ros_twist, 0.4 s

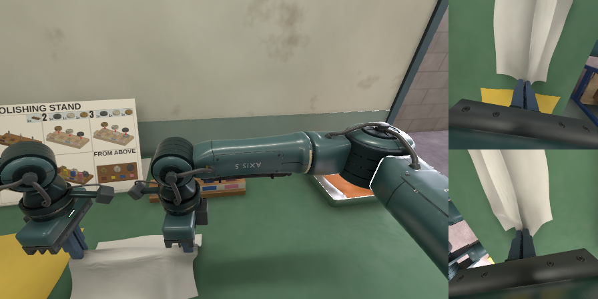R 384 38 85, 0 -1 -100, 100 -8 1, 3. L 393 258 84, -1 1 -100, -100 8 1, 3. Base. Head -6 31. Camera 119 -9 473, 85 -9 -52, -10 -99 0

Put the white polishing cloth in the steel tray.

right_twist: {linear: {x: -0.002, y: -0.009, z: 0.107}, angular: {x: 0.09, y: -0.01, z: -0.01}}
right_gripper: {position: 0.004}
left_twist: {linear: {x: 0.001, y: -0.010, z: 0.106}, angular: {x: 0.08, y: 0.00, z: 0.00}}
left_gripper: {position: 0.000}
cmd_vel: {linear: {x: 0.000, y: 0.000}, angular: {z: 0.000}}
head: {pan: 0.00, tilt: 0.00}
